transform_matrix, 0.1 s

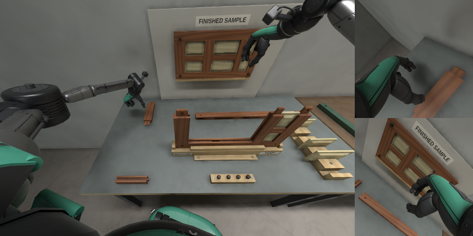R 672 -89 1134, 15 9 -98, 87 47 18, 28, tips 15 26 124, 23 68 126, 6 68 125, -10 40 66, -22 39 60. L 591 457 846, 14 -11 -98, -4 -99 10, 74, tips 15 -2 124, 24 -92 126, 6 -91 125, -10 -40 66, -22 -39 60. Base. Head 18 41. Camera 122 26 1325, 65 23 -72, 31 -95 -3
right matrix: -0.477 0.865 0.153 0.672 0.879 0.468 0.091 -0.089 0.007 0.178 -0.984 1.134; gripper: 0.028; thumb: 0.015 0.026 0.124; index: 0.023 0.068 0.126; middle: 0.006 0.068 0.125; ring: -0.010 0.040 0.066; little: -0.022 0.039 0.060
left matrix: 0.989 -0.042 0.140 0.591 -0.027 -0.994 -0.108 0.457 0.144 0.103 -0.984 0.846; gripper: 0.074; thumb: 0.015 -0.002 0.124; index: 0.024 -0.092 0.126; middle: 0.006 -0.091 0.125; ring: -0.010 -0.040 0.066; little: -0.022 -0.039 0.060
base: 0.000 0.000 0.000
head: 0.313 0.716

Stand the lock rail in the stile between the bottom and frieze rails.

right matrix: -0.477 0.865 0.152 0.672 0.879 0.468 0.092 -0.089 0.008 0.178 -0.984 1.134; gripper: 0.027; thumb: 0.016 0.026 0.124; index: 0.024 0.068 0.126; middle: 0.007 0.067 0.125; little: -0.021 0.039 0.060
left matrix: 0.972 0.102 0.213 0.601 0.112 -0.993 -0.039 0.433 0.207 0.061 -0.976 0.836; index: 0.024 -0.091 0.125; little: -0.021 -0.039 0.060
head: 0.311 0.716
